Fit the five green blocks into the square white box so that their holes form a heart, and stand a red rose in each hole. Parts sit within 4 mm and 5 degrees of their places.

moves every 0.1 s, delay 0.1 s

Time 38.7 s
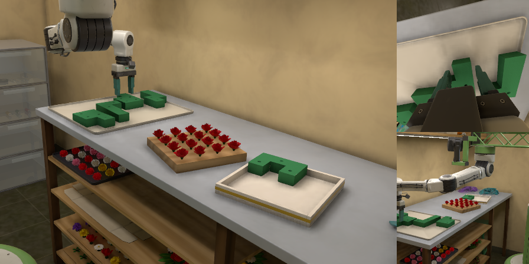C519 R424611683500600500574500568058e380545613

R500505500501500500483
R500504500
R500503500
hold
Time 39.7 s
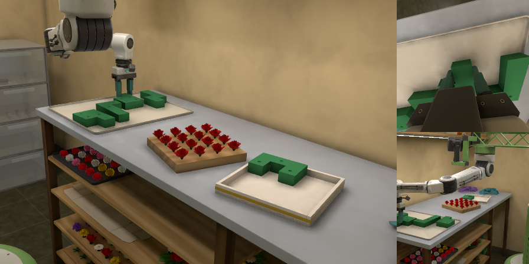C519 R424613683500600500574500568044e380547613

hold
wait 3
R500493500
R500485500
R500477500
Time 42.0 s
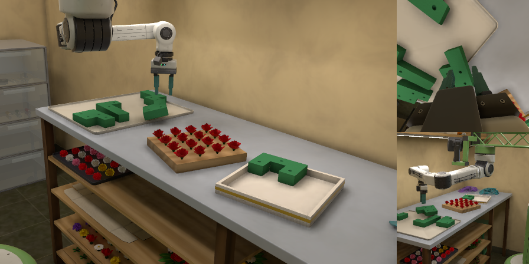C519 R474596628500600500600500492040e394542620

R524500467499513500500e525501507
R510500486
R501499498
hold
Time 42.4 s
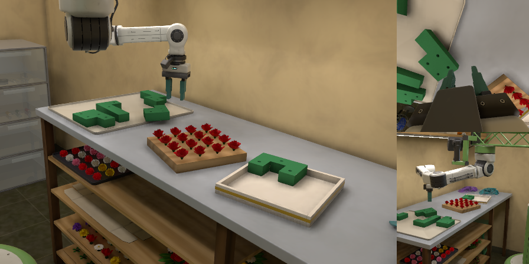C519 R483596617500600500597500477041e401542622

R500500500500500500517
R498501503500499500500
R495502507500497500500
R489506517499492499500
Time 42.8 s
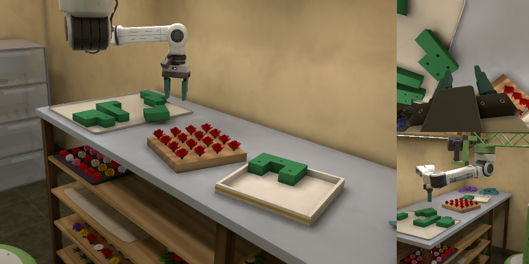C519 R482596618500600500598500478058e400543622

R483510527497487498500
R478512533496484498500
R478512535497483498500e477508490
R478512535497483498500e481506491
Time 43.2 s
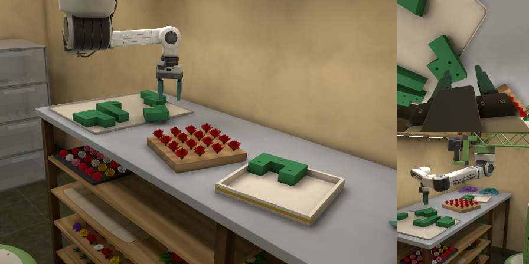C519 R474601630503600495600497498058e390547618

R479512532497484498500e485507492
R485508523498489499500
R492504512500495500500
R497501505
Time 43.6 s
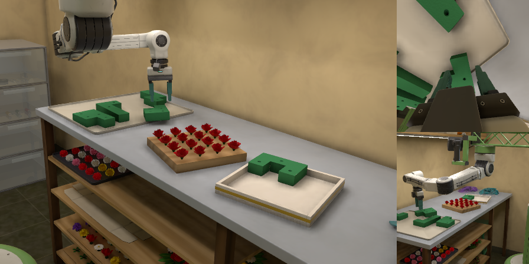C519 R467605641506600493598495517058e386549615

R499500501500500500500
hold
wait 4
R500501500
R500503500500499500500
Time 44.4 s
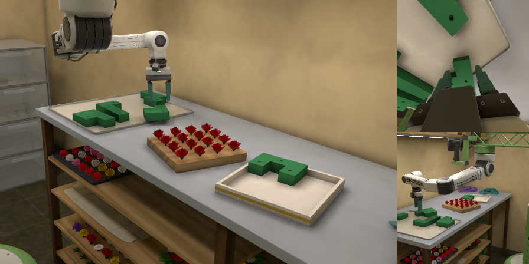C519 R466605642506600493598495518058e386549615

R501505499
R501505499500499500500
R500505499500499500500
R500506499500498500500
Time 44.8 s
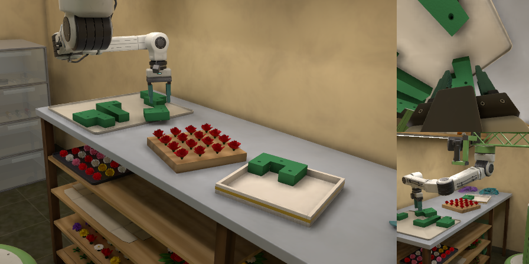C519 R466607642506600493598495519058e386551615

R500506499
R501505500
R501505500
R501505499
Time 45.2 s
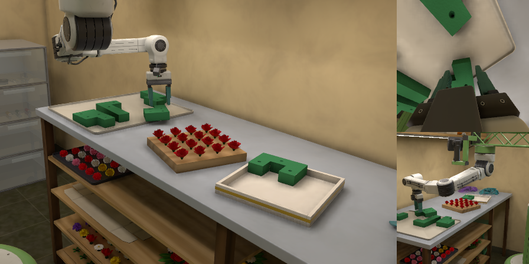C519 R466610641506600493598495521058e386553614

R500505499
R500505500500500500483
R500504500
R500503499
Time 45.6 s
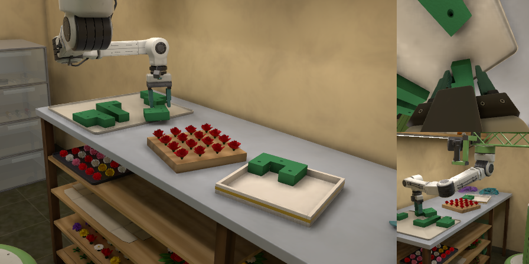C519 R467612641506600493598495521058e387554614

hold
hold
hold
hold
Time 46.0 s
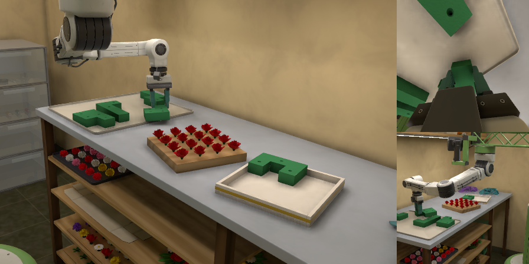C519 R467613641506600493598495521044e386554614

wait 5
R499500501
hold
hold
hold
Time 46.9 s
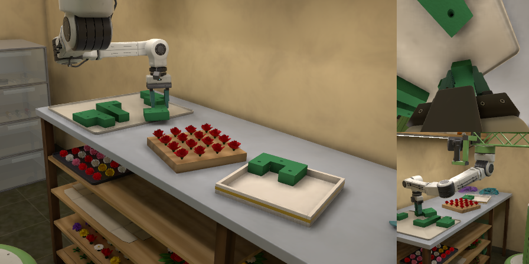C519 R466613641506600493598495521044e386554614

R500497500
R500493500
R500481499
R500470500500500501500e499482505
R499467501504500504500e502474508
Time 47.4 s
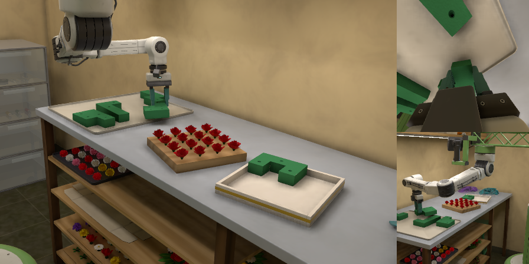C519 R466607641506600493598495521044e386550615

R499471502507500506500e504473508
R499481501506500504500
R500491500
R500498500
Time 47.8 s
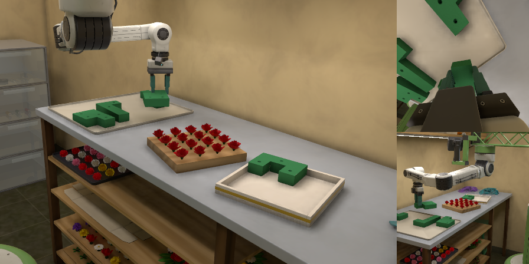C519 R466597642500600500598500521044e387543617

hold
hold
hold
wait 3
R508498490500504500500
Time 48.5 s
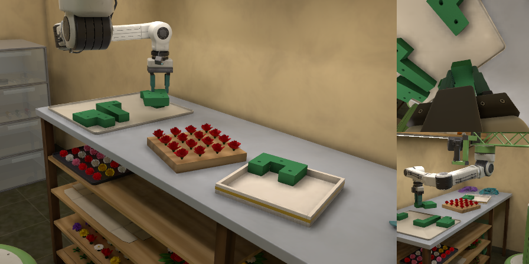C519 R466597642500600500598500521044e387542617

R516497479500509500500
R525498467500514500500
R530500459499517500500e525499509
R534500454499519501500
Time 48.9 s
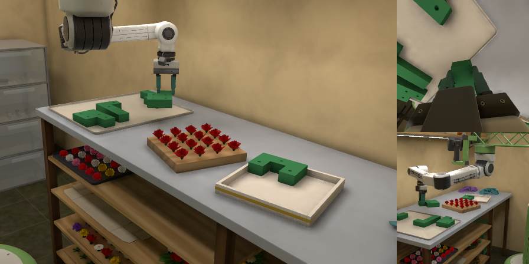C519 R474596632500600500600500505044e391543619

R533499454500519500500
R533499453500519500500
R533500453500519500500e539500508
R533500453500519500500e544499506
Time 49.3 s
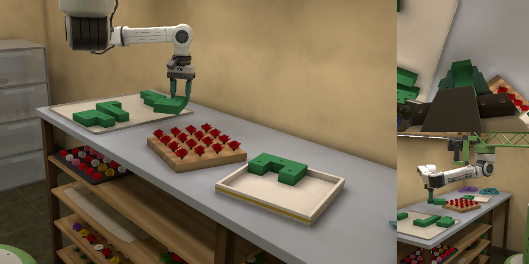C519 R491596609500600500596500473044e411543624

R531499453499519500500e546501503
R531500453499519500500e547501501
R531500453500518499500e549501498
R530499452500518499500e552500494
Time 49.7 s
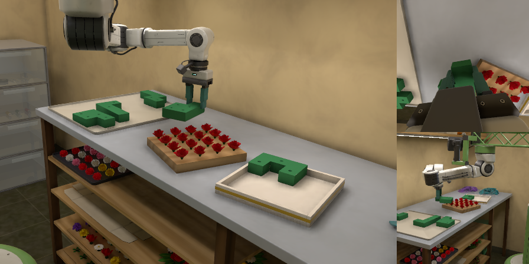C519 R506596589500600500585500447044e432543626

R530499451500519500500e554499491
R529500451500519500500e555498487
R529500451500519500500
R528500452499519500500
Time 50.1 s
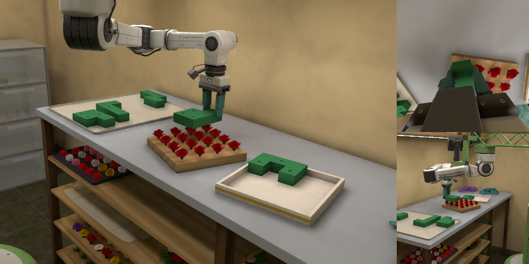C519 R519596569500600501566501425044e456543621

R528500451499519500500
R527499450500519499500e549496474
R526499450500519499500e548494470
R526499450500518500500e545498467
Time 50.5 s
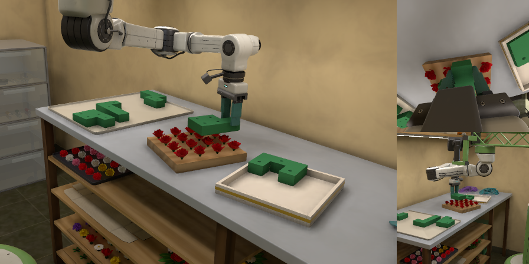C519 R531596547500600500542500409044e478542610

R526500449499518500500e543499463
R524500449499519499500e539498462
R524500449500519499500e537497459
R524499448500519499500e535496456
